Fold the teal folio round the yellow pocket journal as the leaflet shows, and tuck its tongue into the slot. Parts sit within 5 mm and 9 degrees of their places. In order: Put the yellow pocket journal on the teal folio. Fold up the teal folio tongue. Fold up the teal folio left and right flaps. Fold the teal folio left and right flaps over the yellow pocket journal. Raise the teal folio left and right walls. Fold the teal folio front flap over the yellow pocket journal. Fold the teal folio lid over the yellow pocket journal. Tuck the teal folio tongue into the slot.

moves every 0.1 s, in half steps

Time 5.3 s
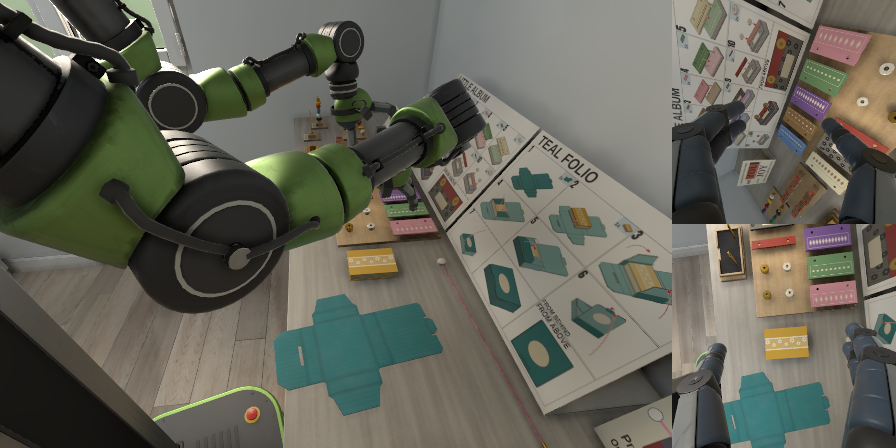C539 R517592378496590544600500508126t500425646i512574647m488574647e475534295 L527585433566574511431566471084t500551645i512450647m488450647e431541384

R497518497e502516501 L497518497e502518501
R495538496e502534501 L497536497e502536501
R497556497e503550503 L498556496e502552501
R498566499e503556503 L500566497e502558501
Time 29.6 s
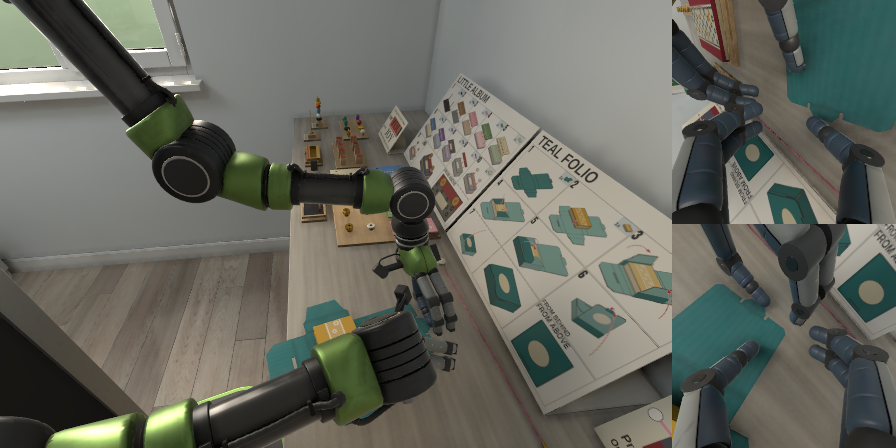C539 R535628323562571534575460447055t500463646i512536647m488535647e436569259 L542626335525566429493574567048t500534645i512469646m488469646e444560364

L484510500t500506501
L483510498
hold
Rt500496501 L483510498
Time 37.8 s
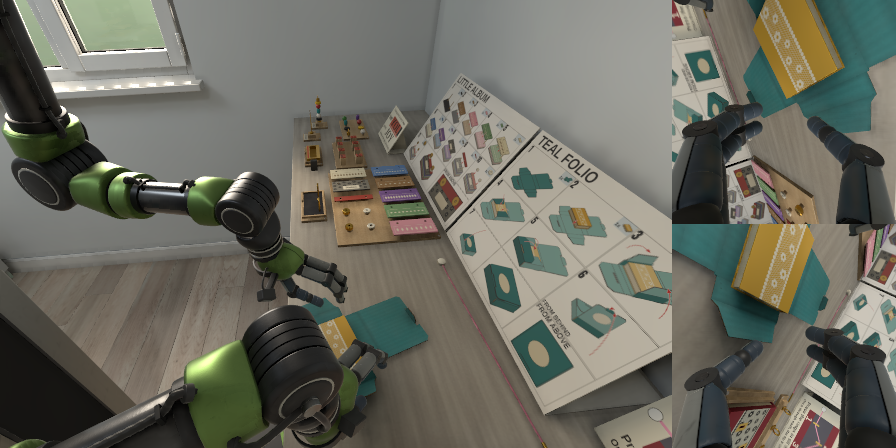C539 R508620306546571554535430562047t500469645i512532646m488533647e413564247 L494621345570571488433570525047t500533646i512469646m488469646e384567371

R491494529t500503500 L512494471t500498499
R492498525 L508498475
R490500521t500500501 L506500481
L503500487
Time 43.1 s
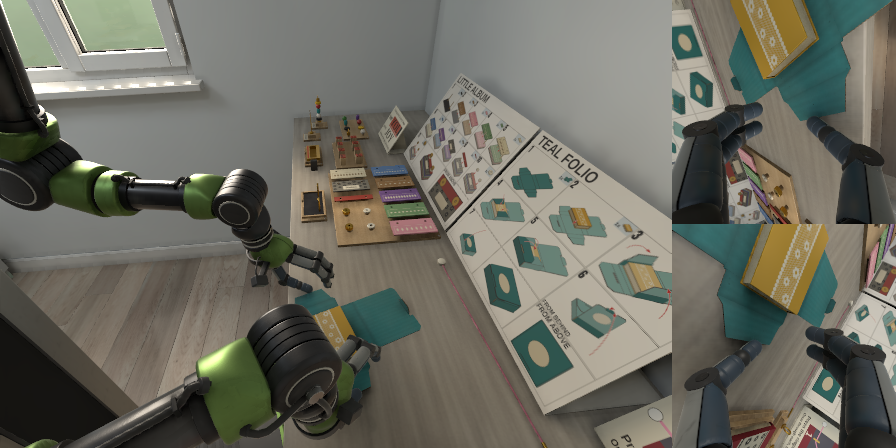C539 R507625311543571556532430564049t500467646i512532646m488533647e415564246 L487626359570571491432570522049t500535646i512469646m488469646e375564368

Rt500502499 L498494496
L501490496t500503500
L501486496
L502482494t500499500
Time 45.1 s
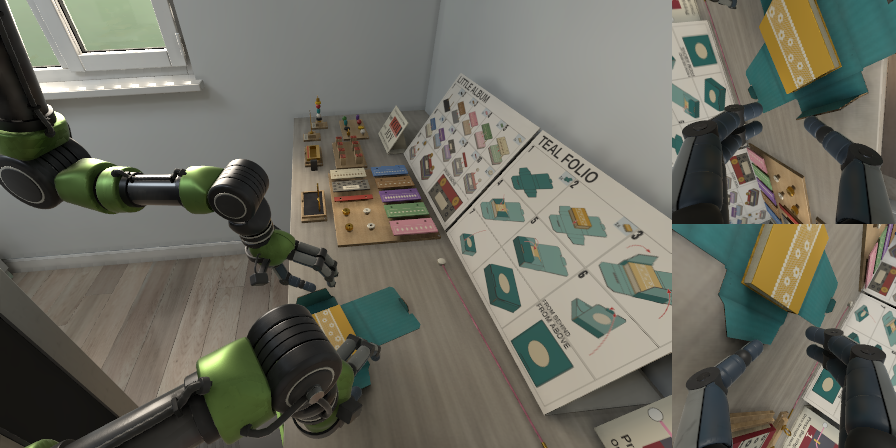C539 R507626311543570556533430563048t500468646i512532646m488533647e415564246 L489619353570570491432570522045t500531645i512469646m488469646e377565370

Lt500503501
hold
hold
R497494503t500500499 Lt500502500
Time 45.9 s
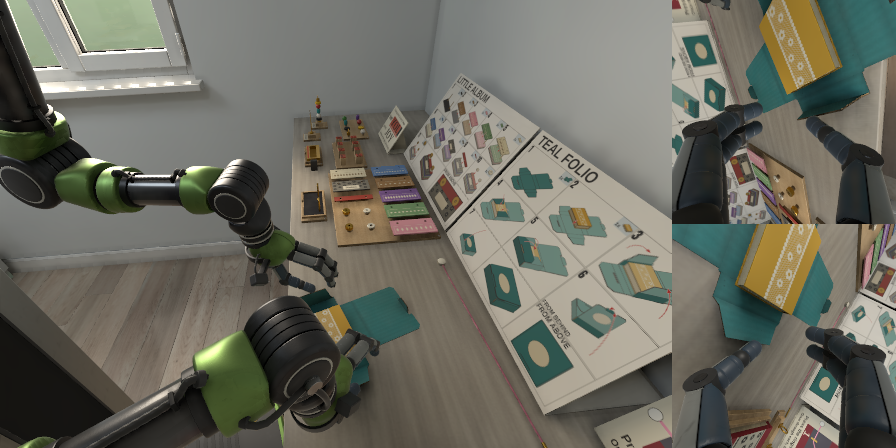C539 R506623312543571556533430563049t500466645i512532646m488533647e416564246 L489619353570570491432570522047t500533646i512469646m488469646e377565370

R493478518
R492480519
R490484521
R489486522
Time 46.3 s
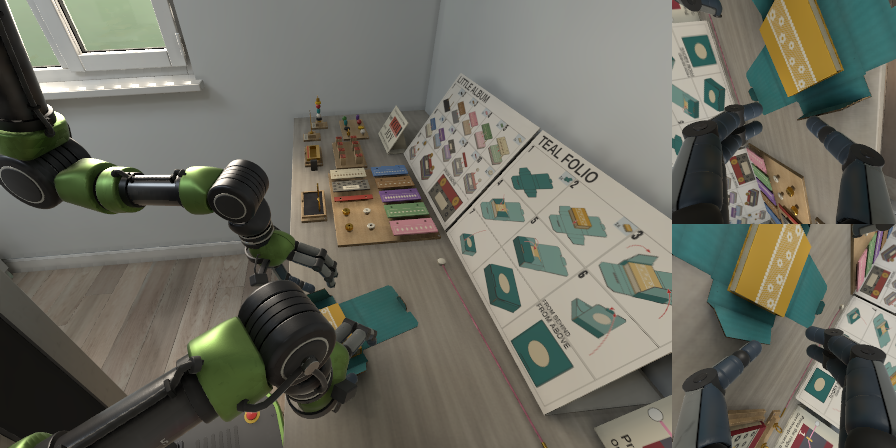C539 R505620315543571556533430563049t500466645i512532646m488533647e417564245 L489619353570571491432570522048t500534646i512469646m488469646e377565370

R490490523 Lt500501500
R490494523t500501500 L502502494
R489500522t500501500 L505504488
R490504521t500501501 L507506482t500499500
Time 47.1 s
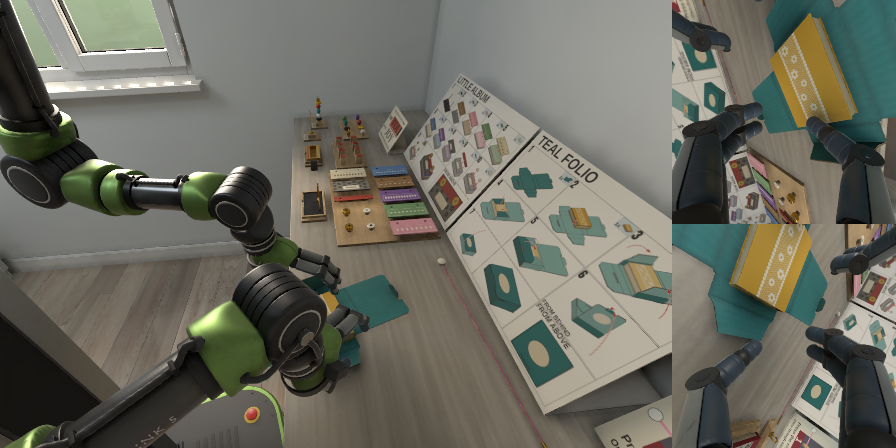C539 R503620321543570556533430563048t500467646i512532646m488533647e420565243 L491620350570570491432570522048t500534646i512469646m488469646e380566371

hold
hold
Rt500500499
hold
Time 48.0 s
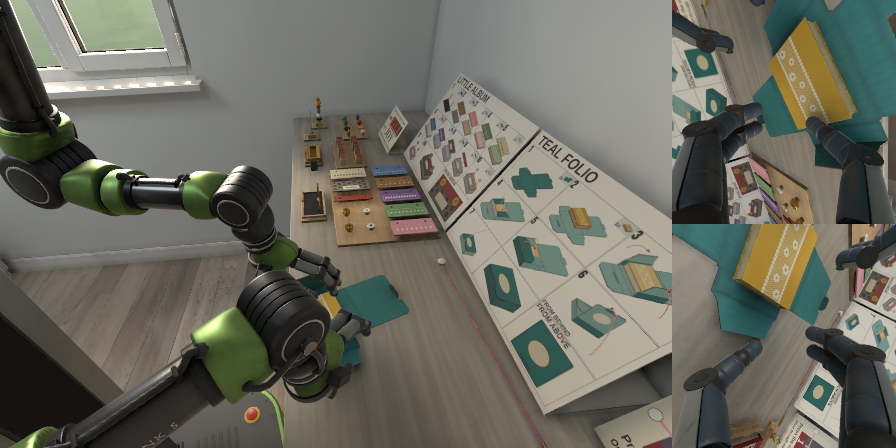C539 R504622319543570557532430563048t500467645i512532646m488533647e419565244 L491621349570571486434570526047t500533646i512469646m488469646e379565371

R499524502
R494516510
R494504513 L500506500t500503500
R495496512 Lt500505501
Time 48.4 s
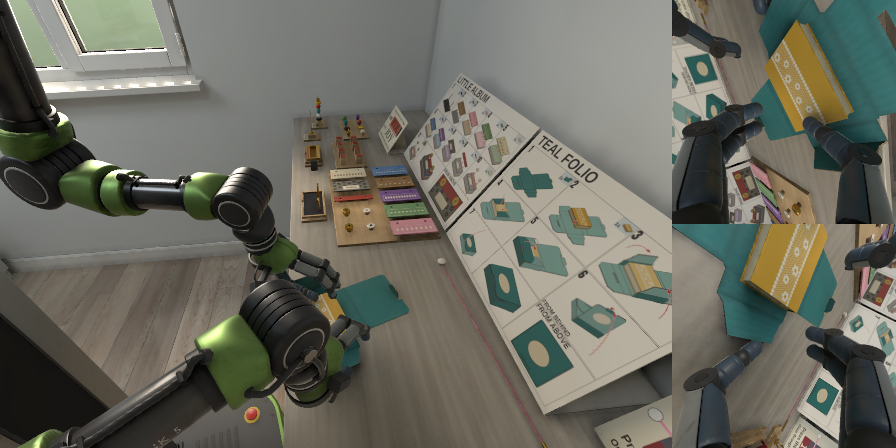C539 R503625320543570557532430563048t500467645i512532646m488533647e420565244 L490622349569571484435570528044t500530645i512469646m488469646e379565370

R495488509
R495484509 Lt500507501
R494480513
R491480516 Lt500508501
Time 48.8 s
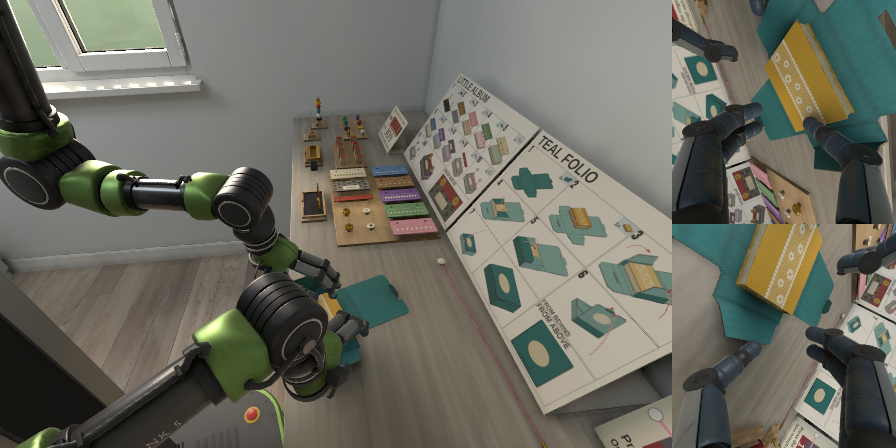C539 R503623321543571556532430564049t500467645i512532646m488533647e420565244 L490622349569571484435570528044t500530645i512469646m488469646e379565370

R492480519t500500501
R490482521 Lt500509502
R490486523
R489488525 Lt500510502
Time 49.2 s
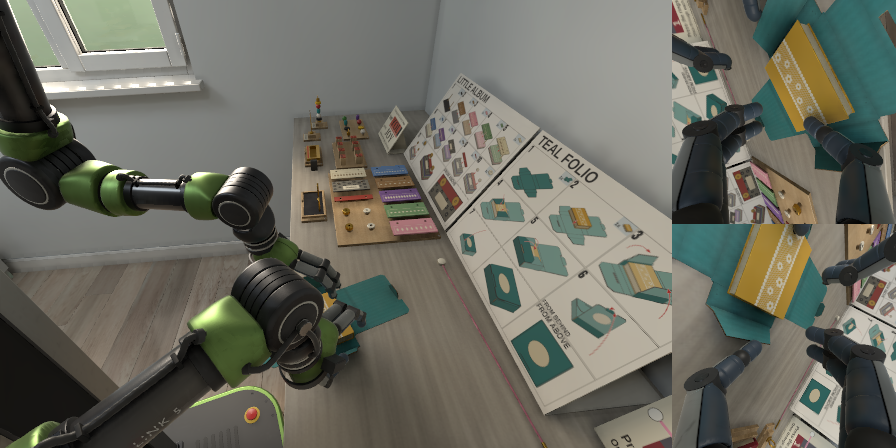C539 R502620323543571556532430564049t500467646i512532646m488533647e422565243 L490622349569571484435570528045t500531645i512469646m488469646e379565370

R489492528
R489498528
R489502528 Lt500511501
R489506525
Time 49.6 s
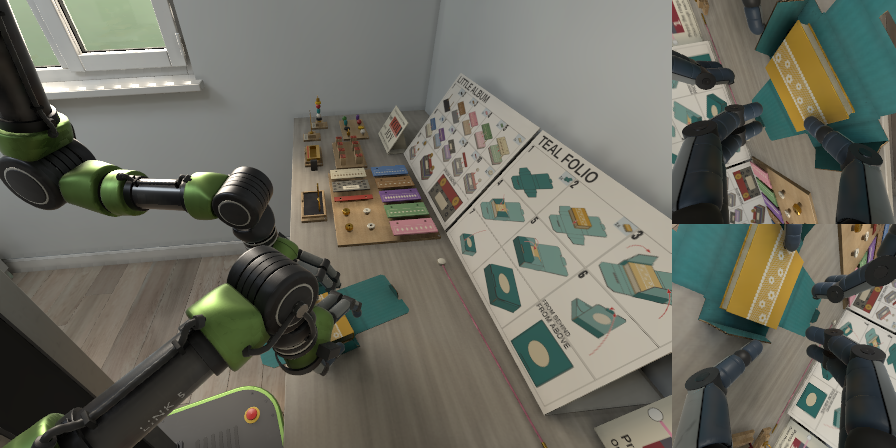C539 R500619327543571556532430564048t500467646i512532646m488533647e424566243 L490621349569570484435570528045t500531645i512469646m488469646e379565370

R492506519
Lt500512502
hold
Lt500512502
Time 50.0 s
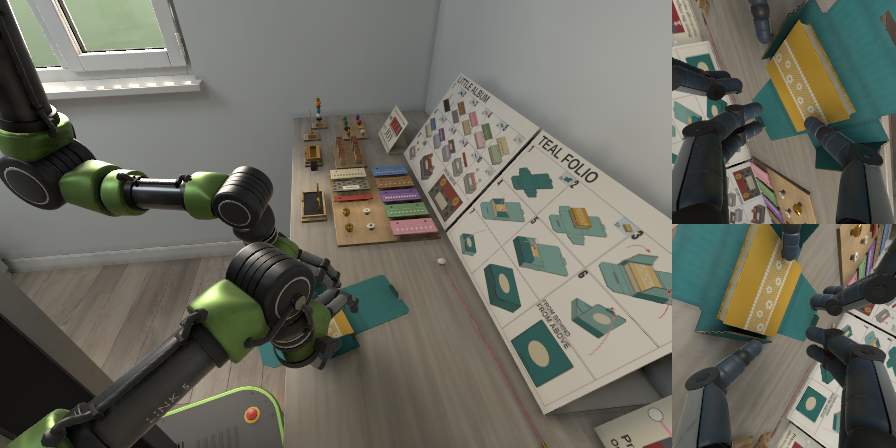C539 R499620330543570557532430563048t500467646i512532646m488533647e425566244 L491621349569570484435570528046t500532645i512469646m488469646e379565370

hold
Lt500513501
Rt500500499
hold
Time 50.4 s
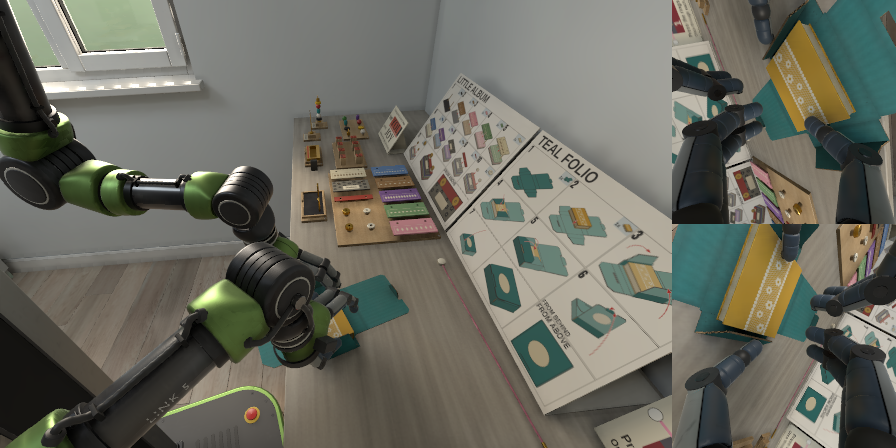C539 R499620330543570557532430563048t500467646i512532646m488533647e425566244 L491621349569570484435570528046t500532645i512469646m488469646e379565370

Rt500499499 Lt500513501
Lt500514501
hold
R502500501
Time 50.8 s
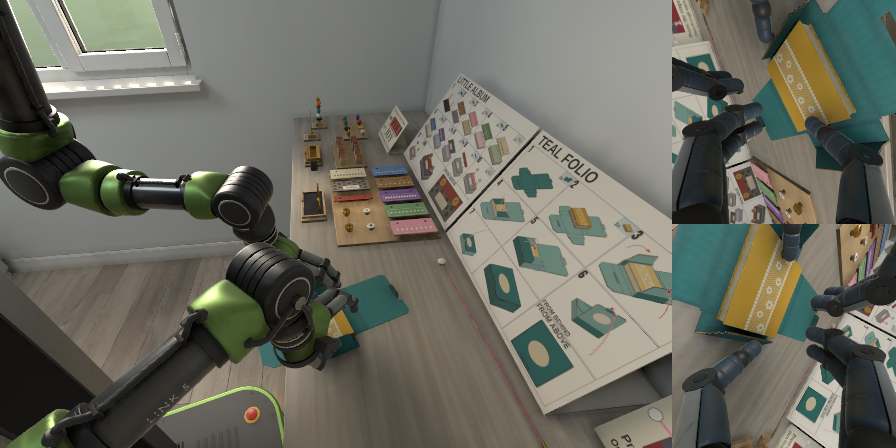C539 R499620330543570557532430563049t500467645i512532646m488533647e425566244 L491621349569570484435570528046t500532645i512469646m488469646e379565370

hold
Rt500500501 Lt500514501
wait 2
Lt500515501
hold
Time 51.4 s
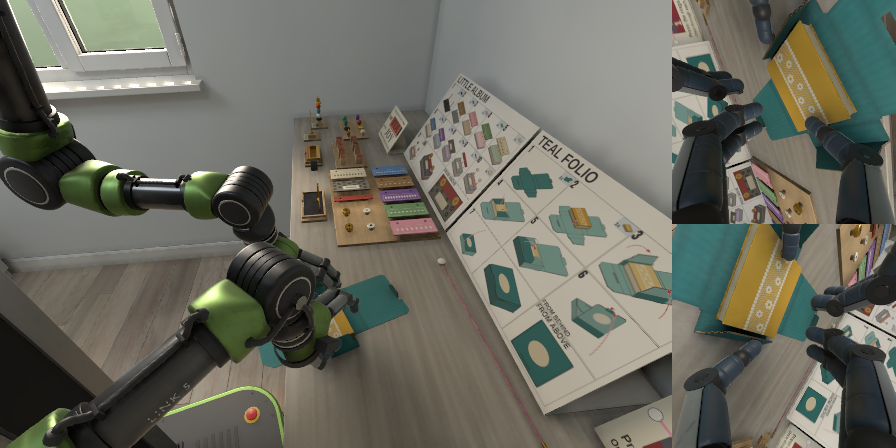C539 R499620330543571557532430563049t500466646i512532646m488533647e425566244 L491621349569570484435571528046t500532645i512469646m488469646e379565370

R502498494t500501500
R506496484
R512496471
R517500459 Lt500515501
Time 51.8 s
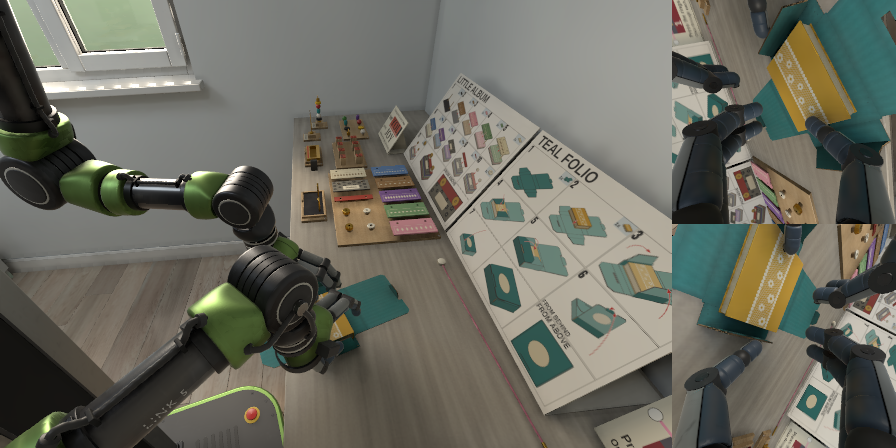C539 R500620327543571557532430563048t500467646i512532646m488533647e424566244 L491621349569570484435571528047t500533645i512469646m488469646e379565370

R519506456 L497504500
R518512460 L497490500
R513518472 L490482521500494500500t500515501
R508520481 L475480557500482500500
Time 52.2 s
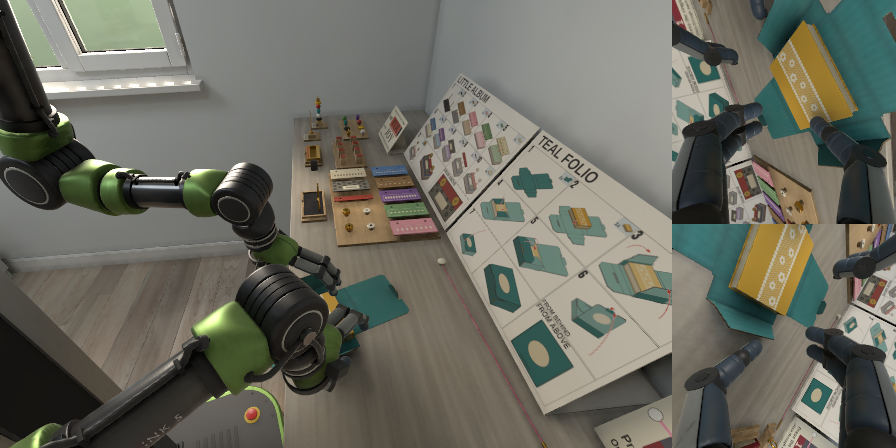C539 R503621322542570557532429563048t500467646i512532646m488533647e421565244 L491620349569570484435570528052t500538646i512469646m488469646e379565370

R503522490 L461486588500476500500t500509500
R500520494 L454496603t500502499
R498520499 L459512591t500490499
R497518500 L471532562t500488499
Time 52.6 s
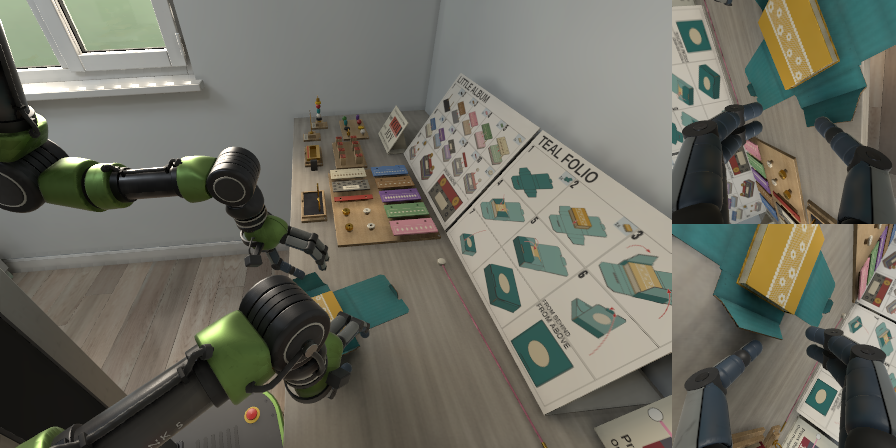C539 R503625321543570557532430563048t500467646i512532646m488533647e420565244 L485619363570571490432570521058t500543646i512469646m488469646e372563366

R499516504 L484544534t500488499
R498514506 L495548509
R494510513 L503540490t500495500
R489506525 L511526475
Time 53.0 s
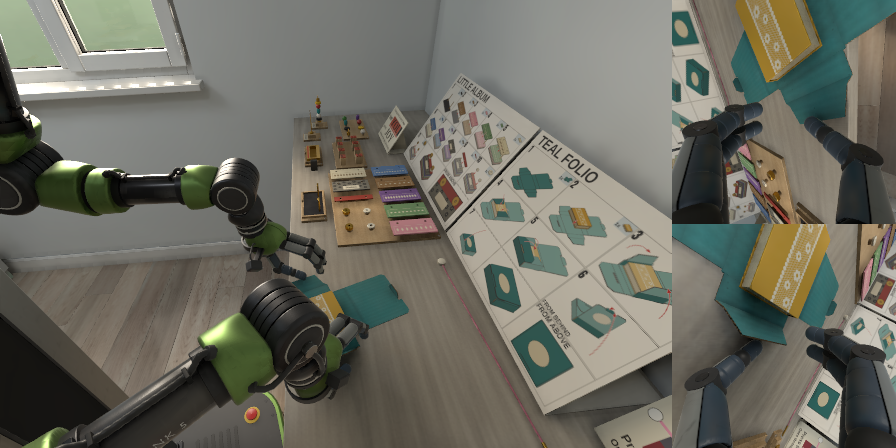C539 R503627321543570557532430563048t500467646i512532646m488533647e421565244 L483625367570570491432570521045t500531645i512469646m488469646e371563364

R484502534 L514512465
R482502537t500499500 L515504461t500501500
R484496531 L513496466
R489488522 L510488477t500503500
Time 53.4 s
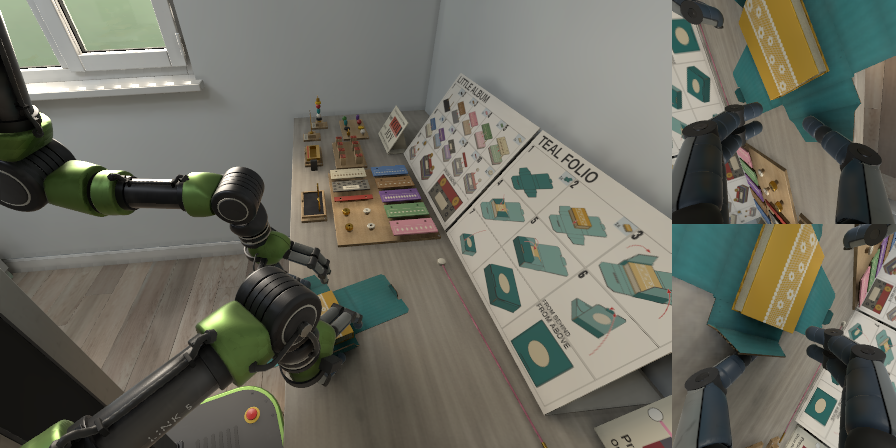C539 R500627327543571556532430563048t500467645i512532646m488533647e424566244 L486627361570570492432570521044t500530645i512469646m488469646e373564367

R494480516 L506480484t500504501
R494474513 L505476488
R494474513 L506476487
R491476516 L506478484
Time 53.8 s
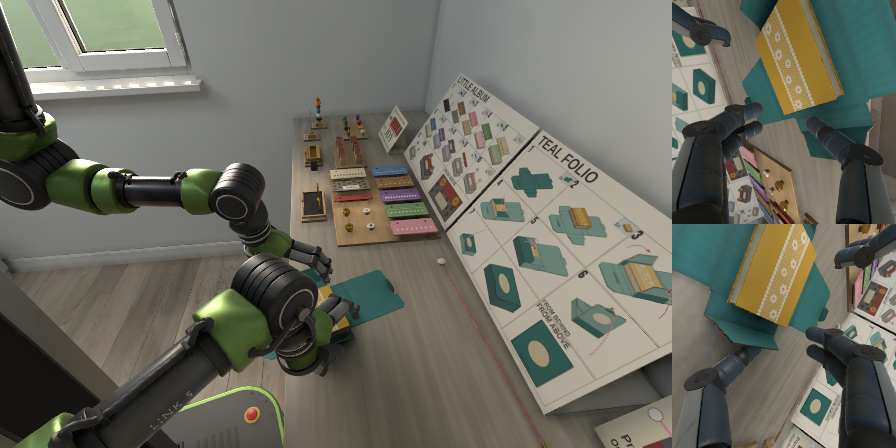C539 R500623329543571557532430563049t500466646i512532646m488533647e425566244 L487623359570570491432570521047t500533646i512469646m488469646e374564368

R492484519 L507482480
R490490521 L508488478
R490496521 L510496479
R491498516 L507500482
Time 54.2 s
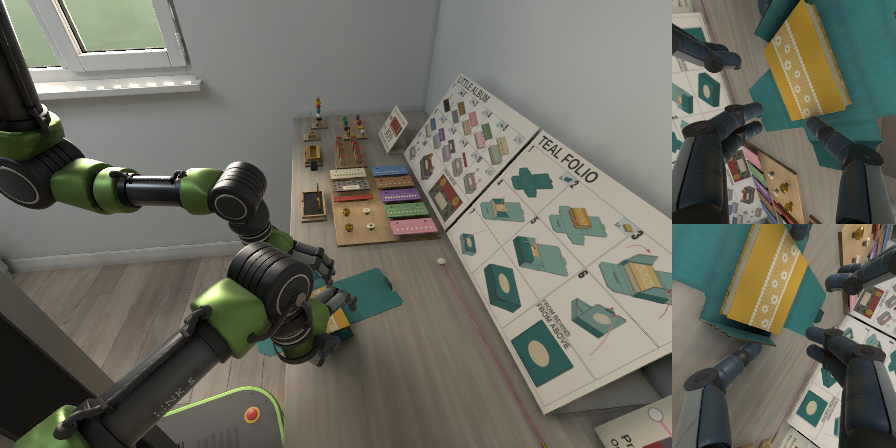C539 R499622332543571557532430563049t500466646i512532646m488533647e427566244 L488622356571570491432570521048t500534646i512469646m488469646e375564369

R495500512
Lt500499499
hold
hold
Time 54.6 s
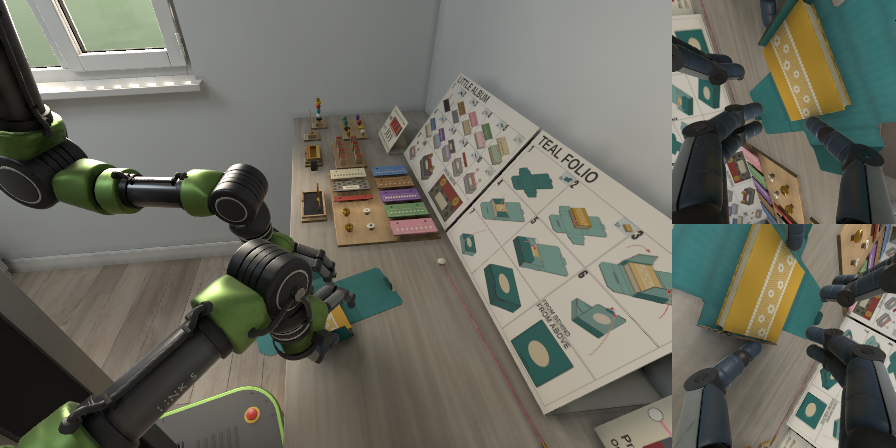C539 R498622333543571557532430563049t500466646i512532646m488533647e427566245 L488622355570570491432570521047t500533645i512469646m488469646e376565370

Rt500501499
hold
hold
R503500490t500501500
R507500482
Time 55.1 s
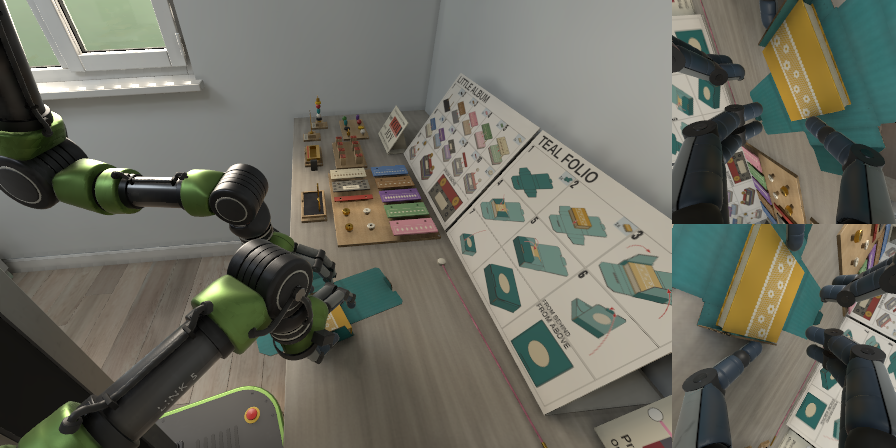C539 R498622333543571557532430563048t500467645i512532646m488533647e427566245 L488622355570570491432570521047t500533645i512469646m488469646e376565370

R510500477
R510500479 L499500502500502500500
R506500484 L494502516500512500500
Rt500500501 L488504532500522500500
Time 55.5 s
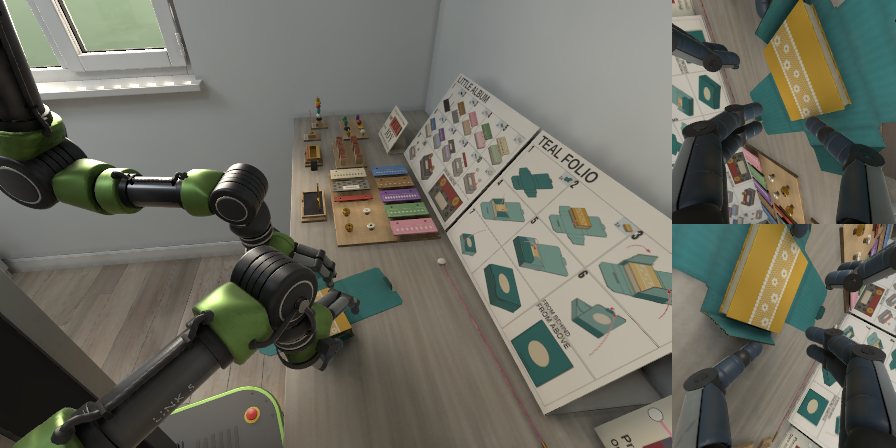C539 R500622330543570557532430563048t500467645i512532646m488533647e426566244 L488622355570570490432570522047t500533645i512469646m488469646e376565370

L482512542500522500500
L480518541
L485528529
R499500502 L491530516
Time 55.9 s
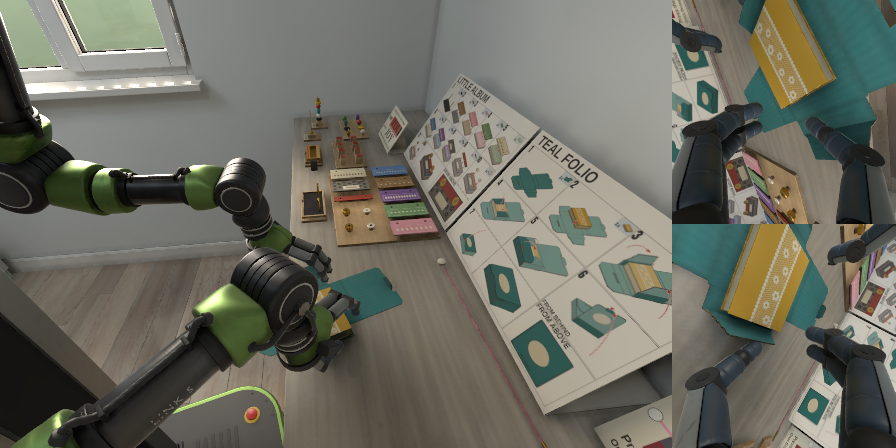C539 R500622329543570557532430563048t500467646i512532646m488533647e425566244 L486624361569571483435570528047t500533645i512469646m488469646e373564365

R496500507 L496526507
R493498515
R490498521 Lt500502501
R488498526t500499499 Lt500504501
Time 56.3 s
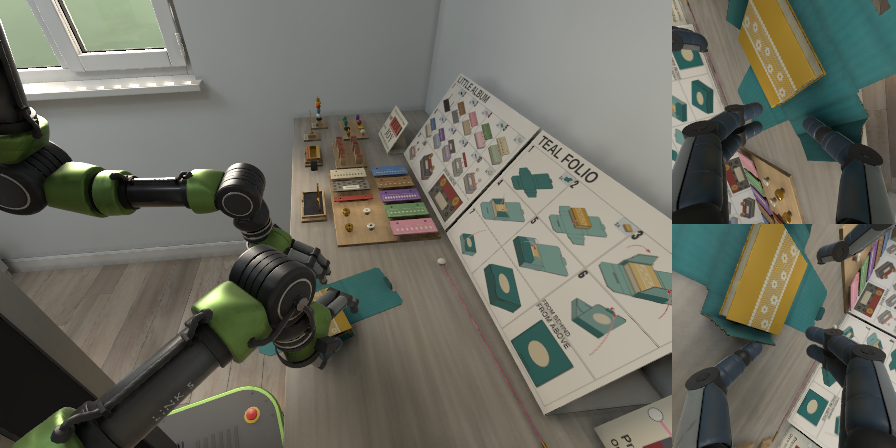C539 R499622331543570557532430563048t500467646i512532646m488533647e426566244 L485627362569571483435570528043t500529644i512469646m488469646e373564365

R489498528 L500504500t500506502
R489498528 Lt500507502
R489498525 Lt500508502
R490498523
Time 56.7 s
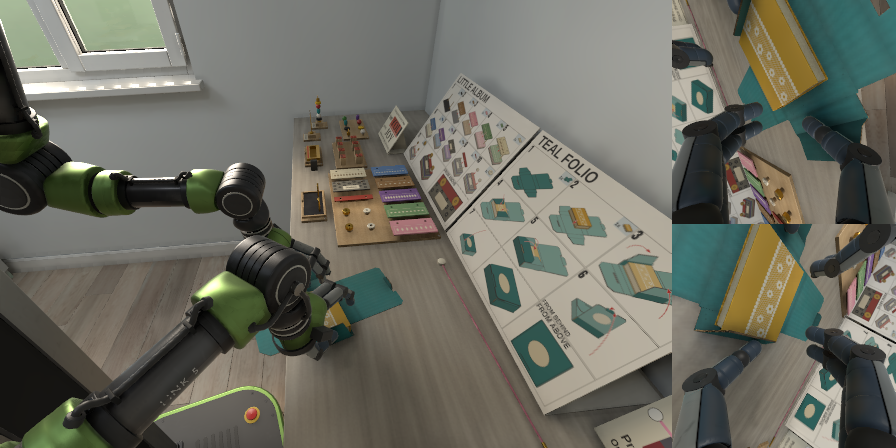C539 R498622335543570557532430563049t500466645i512532646m488533647e428567245 L485627362569571483435570528043t500529645i512469646m488469646e373564365

Rt500501500 Lt500509502
Lt500510502
Lt500511502
R499500504 Lt500511502
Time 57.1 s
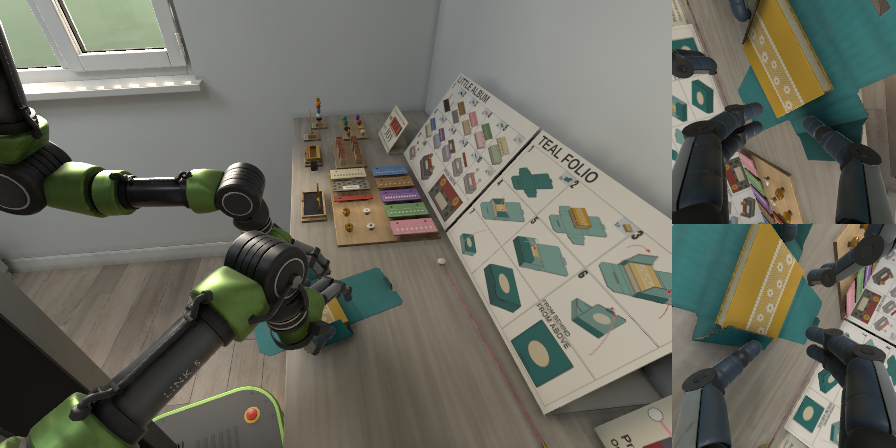C539 R497622337543571556532430564049t500466645i512532646m488533647e429567246 L485627362569571484435570528044t500530645i512469646m488469646e373564365

Lt500512502
hold
Rt500502501 Lt500513501
hold
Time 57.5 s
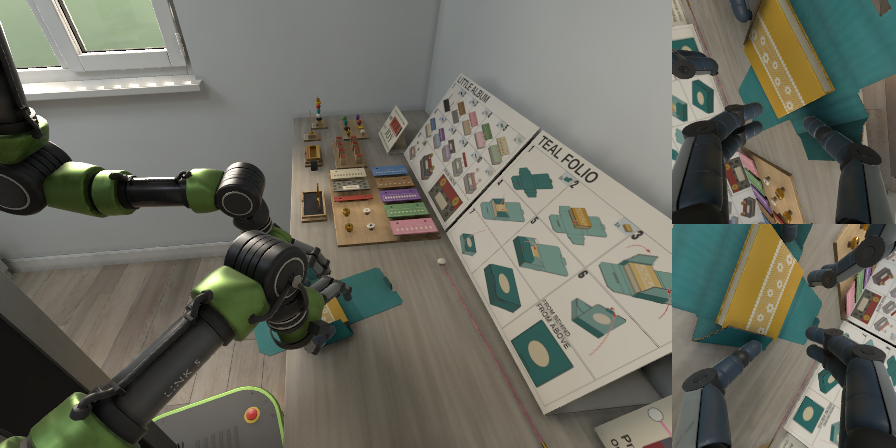C539 R497622337543571556532430564049t500466645i512532646m488533647e430567246 L485627362569571484435570528044t500530645i512469646m488469646e373564365

Lt500514501
R498500506
R495500509
R494496510 Lt500514501
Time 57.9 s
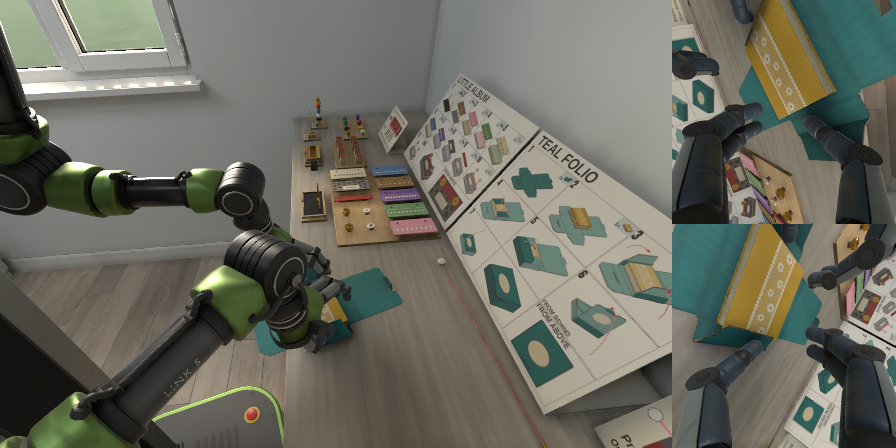C539 R496622337543571556532430564048t500468646i512532646m488533647e430567246 L486626362569570484435570528045t500531645i512469646m488469646e373564365

R494490510 Lt500515501
R490484518500490500500
R487484528500480500500t500499499 Lt500516502
R485492532500478500500
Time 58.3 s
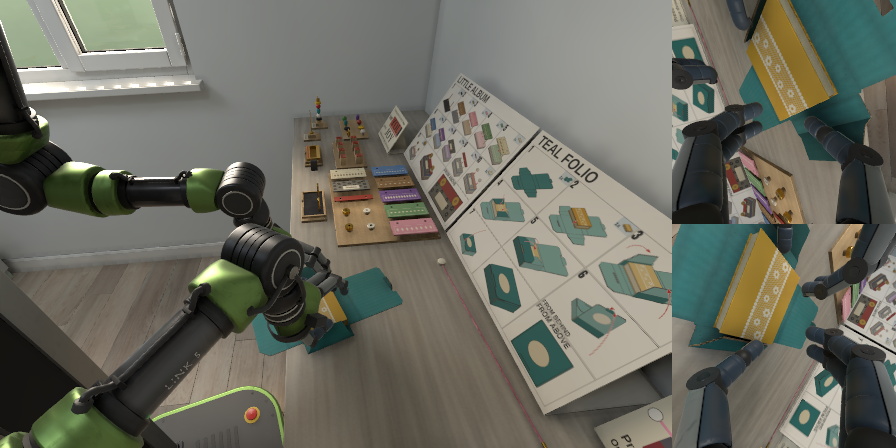C539 R495620339542571557531430564047t500468646i512532646m488533647e431567246 L486626362569570483435570528045t500531645i512469646m488469646e373564365

R487504528
R492518519t500499500 L497502500
R497524510 L494494500t500516501
R499520504 L493480502t500516501
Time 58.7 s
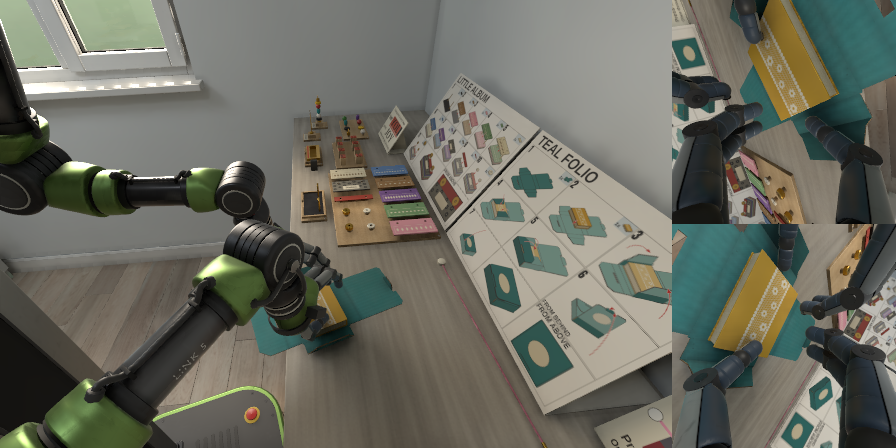C539 R493621343537571561525430567048t500467645i512532646m488533647e432568248 L486626362569570483435571528047t500533646i512469646m488469646e373564365

L491470511500498500500
L483470533500488500500
Rt500496501 L476478556500478500500t500505500
L471490570500478500500t500492499
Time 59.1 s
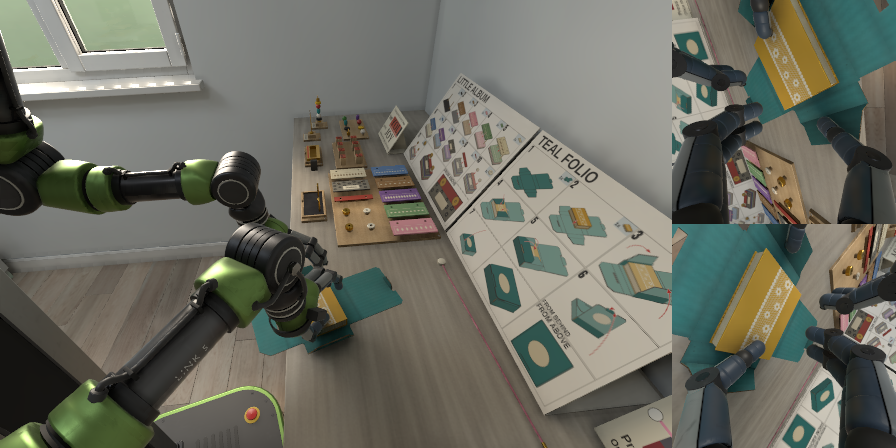C539 R493622343537571561525430567045t500470644i512532646m488533647e432568248 L484622366570570486434570525061t500547647i512469646m488469646e371563363

Rt500494501 L471502570t500488499
Rt500493502 L477514551t500487499
L487520528
Rt500492502 L499518504t500497499
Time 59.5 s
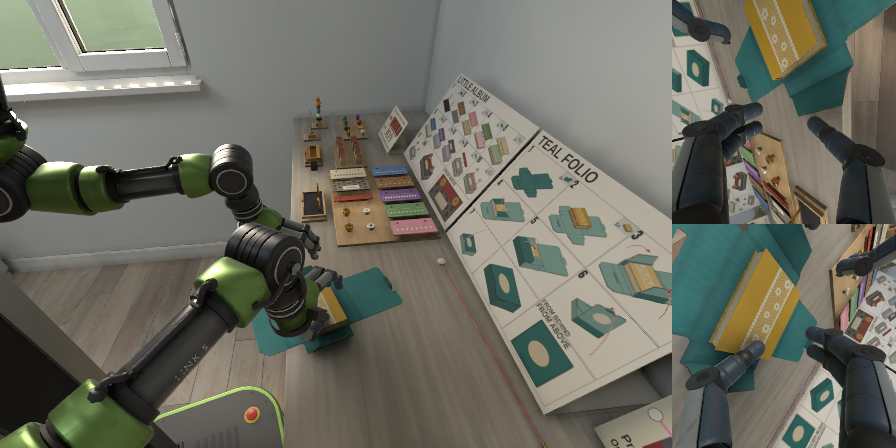C539 R493622343537571561525430567045t500470645i512532646m488533647e432568248 L480623375570570491432570521048t500534646i512469646m488469646e369562358

Rt500492502 L505510488t500499500
Rt500491501 L509500484
L506494484
Rt500490501 L506488487
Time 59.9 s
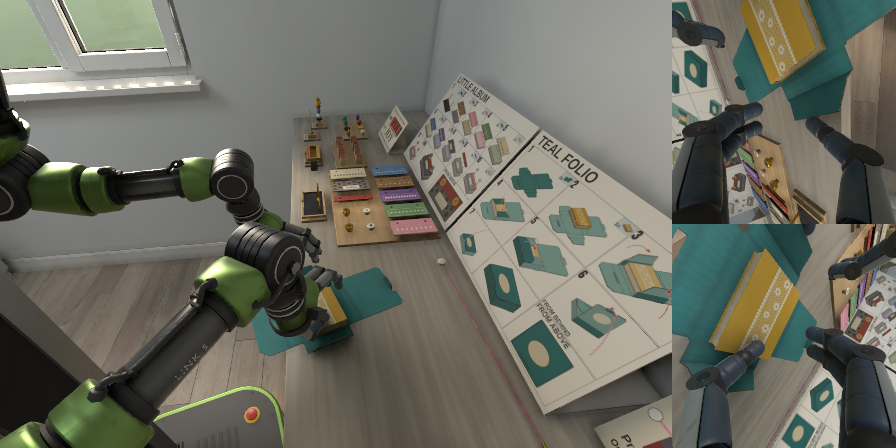C539 R493622343537571561525430567046t500470645i512532646m488533647e432568248 L481624373570571491432570521047t500533645i512469646m488469646e369562359

L506484484
Rt500489502 L507482482
L508482481
Rt500489502 L510484479t500501500
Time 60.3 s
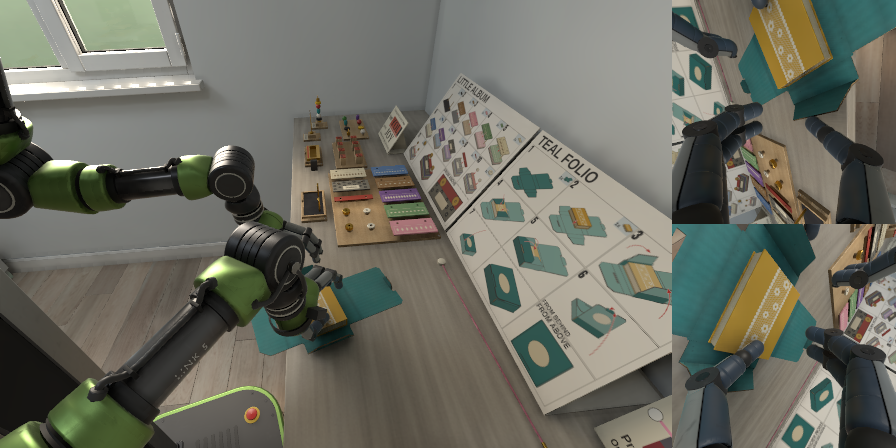C539 R493622343537571561525430567046t500469645i512532646m488533647e432568248 L482621371570571491432570521047t500533646i512469646m488469646e369562361

Rt500489501 L510486479
Rt500488501 L510490477
L511494475
L511498475
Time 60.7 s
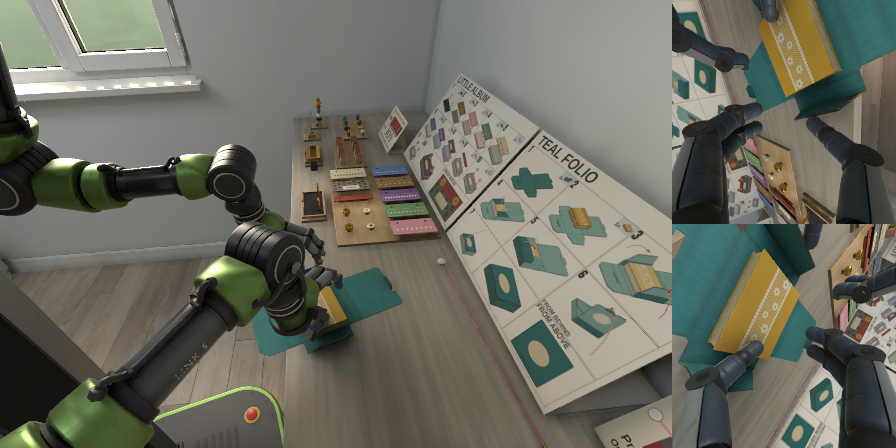C539 R493622343537571561525430567047t500468645i512532646m488533647e432568248 L483620368570571491432570521048t500533646i512469646m488469646e370563363

Rt500487501 L511504475
L510506477
L510508479
hold
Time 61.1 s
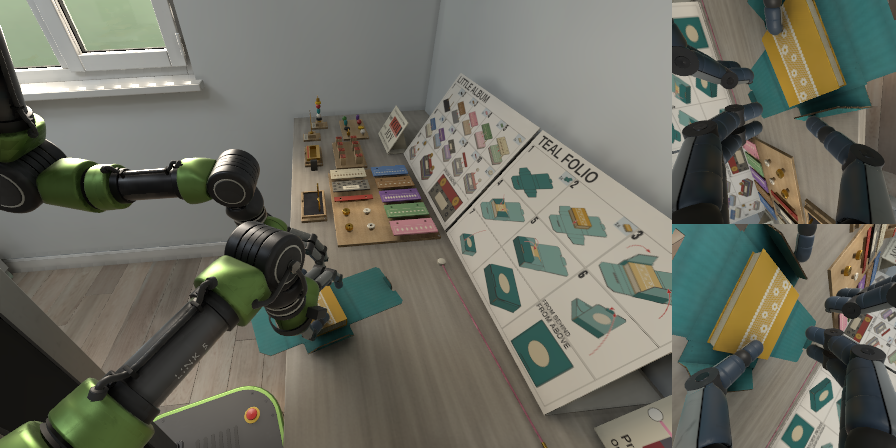C539 R493622344537571561525430567047t500468645i512532646m488533647e432568248 L485620364570571491432570521047t500533645i512469646m488469646e372563366

Rt500487501
L501502496
Rt500486501 Lt500499500
hold
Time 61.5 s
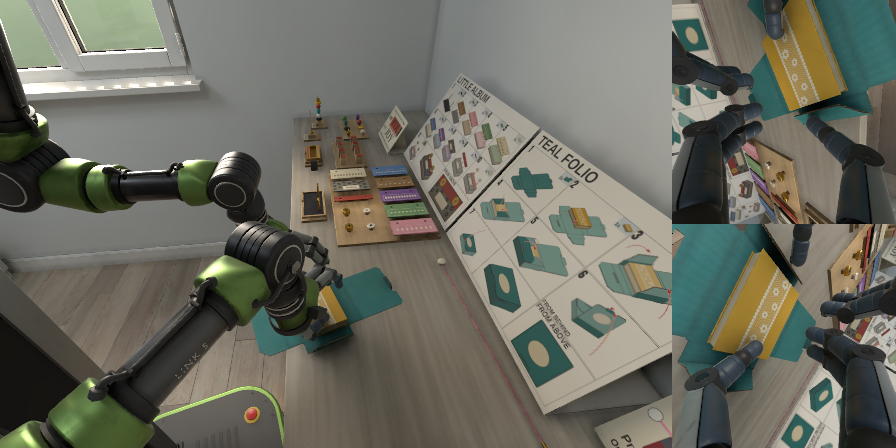C539 R493622344537570561525430566047t500468645i512532646m488533647e432568248 L485621363570571491432570521048t500534645i512469646m488469646e372563366

hold
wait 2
Rt500486501
L503500500
hold
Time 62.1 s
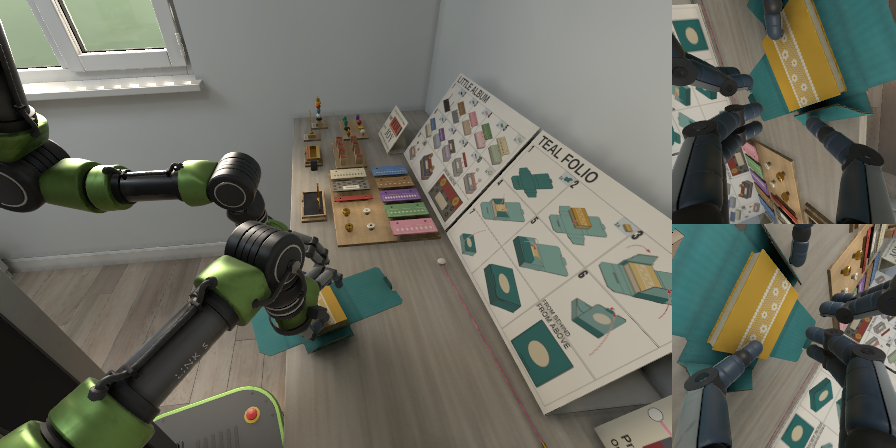C539 R493622344537570561525430566048t500468645i512532646m488533647e432568248 L485621363570571491432570521047t500533645i512469646m488469646e372563366

Rt500485501
hold
hold
L497498510
L492494522
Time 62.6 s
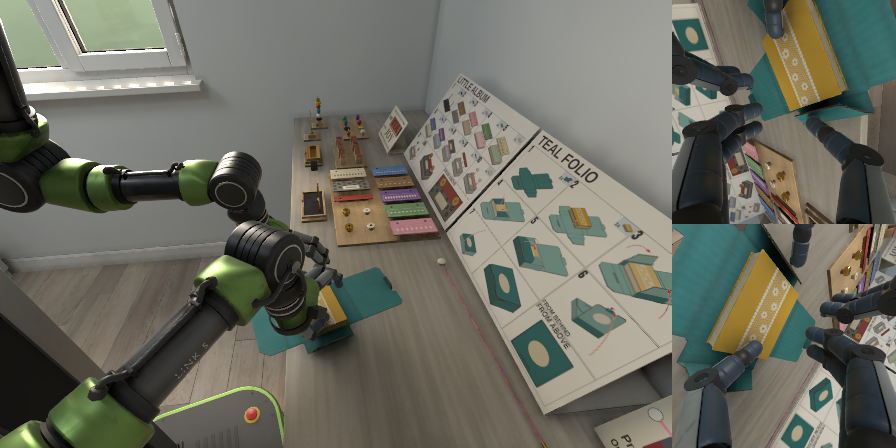C539 R493622344537570561525430566048t500467645i512532646m488533647e432568248 L485621364570571491432570521047t500533645i512469646m488469646e372563366

L486494535
L480498541
R497502497 L482506542
R497494497 L483514538
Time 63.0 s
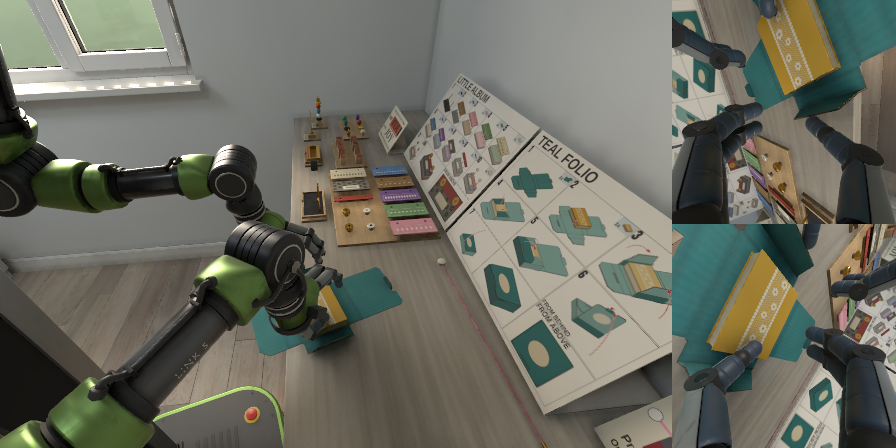C539 R493621344537570561525430566049t500466645i512532646m488533647e432568248 L483620370570570491432570521047t500533645i512469646m488469646e370563362

R498480496 L488524526
R502472489500502500500t500487501 L493532515
R514472462500512500500 L497534500
R529478433500522500500t500497500 L501530493
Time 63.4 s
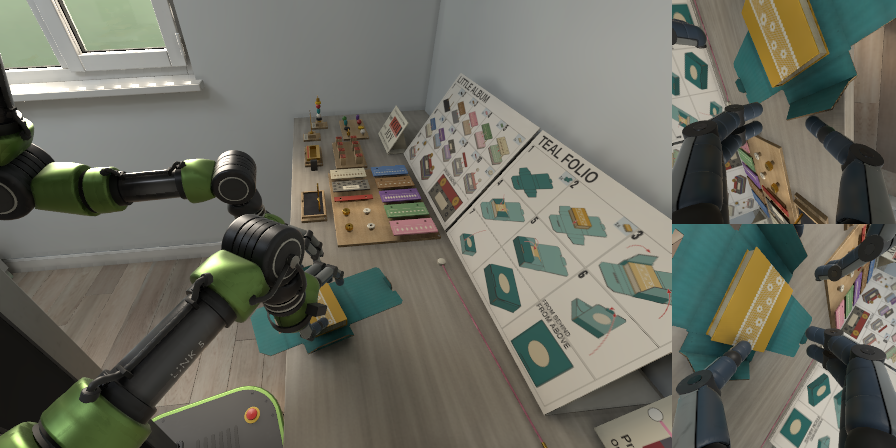C539 R494618341538571560527430566062t500453647i512532646m488533647e432567247 L482625372570571491432570521047t500533645i512469646m488469646e370562360

R537488411500522500500t500509499 L502520491
R540500405t500512499
R530522425t500511499
R520542452 Lt500501500
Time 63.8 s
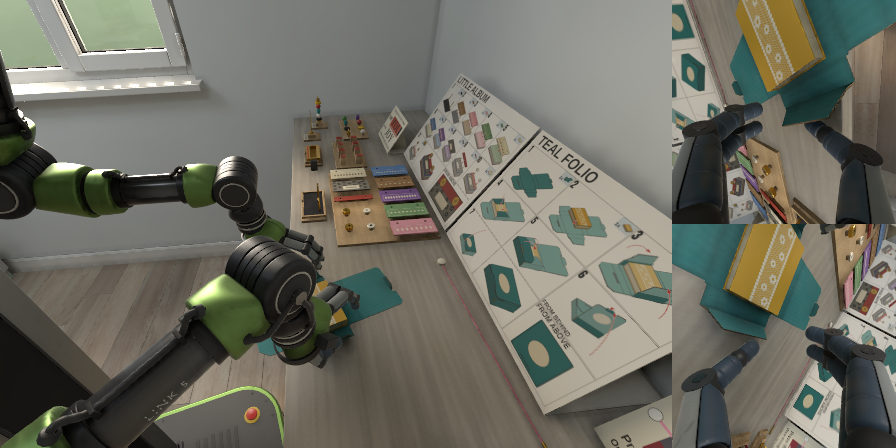C539 R500618328542571557532430563051t500465646i512532646m488533647e425566244 L482627371570570491432570521046t500532645i512469646m488469646e370563361

R507558480 Lt500502500
R500560500t500502500
R497546510t500501500 L500502497
R493526515 L501502496t500503500
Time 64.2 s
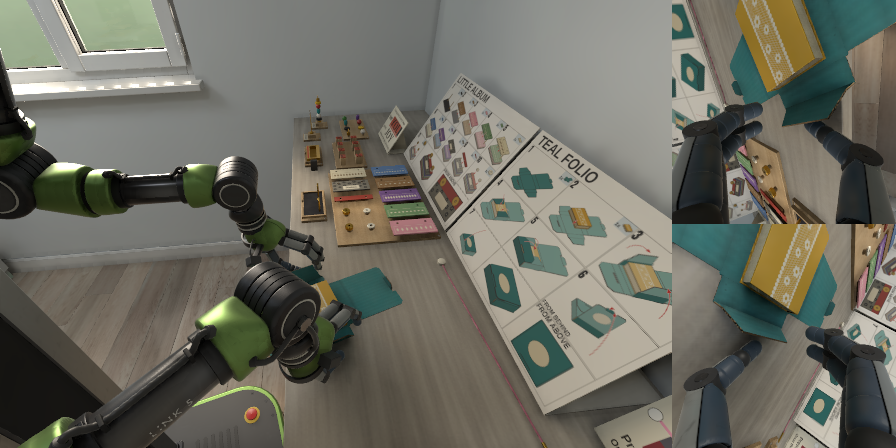C539 R500627328543571556532430563049t500467645i512532646m488533647e424566244 L482627371570571491432570521046t500531645i512469646m488469646e370563361

R492510519 L505502488t500503501
R490504521 L507502482t500504501
R489502522 L510502477
R490502523 L510502477
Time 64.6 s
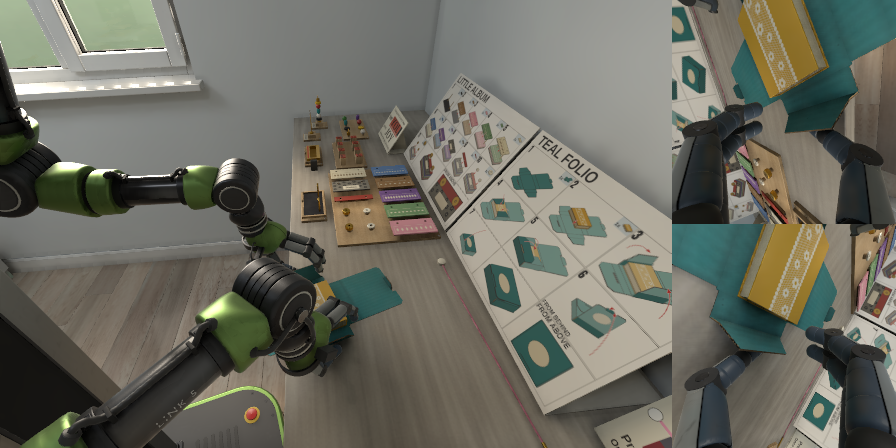C539 R499627331543571556532430564047t500468645i512532646m488533647e426566244 L483627369570571491432570521046t500532645i512469646m488469646e371563362

R489502522 L510502477t500505501
R492500519t500498500 L508502481
L506502484
Rt500497500 Lt500505501
